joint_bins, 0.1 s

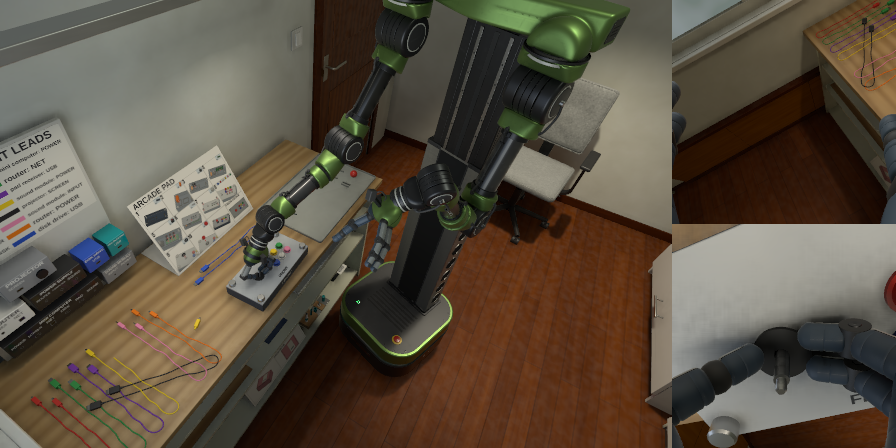R joints 0 25 43 14 -28 163, 653 -204 48, 1 3 -100, -99 -14 -2, 22, tips 0 -21 129, 12 17 130, -12 21 130. L joints 0 8 133 34 -98 69, 596 165 492, 85 5 -53, -16 -93 -34, 126, tips 0 75 145, 12 -75 147, -12 -74 146. Torso joints 795. Base. Camera 1052 555 1184, -49 -49 -72, -75 65 7

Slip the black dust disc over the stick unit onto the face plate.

128 128 128 128 128 128 15 128 128 128 128 128 128 128 128 128 128 128 128 128 128 128 255 128 128 128 128 128 128 128 128 128 128 128 128 128
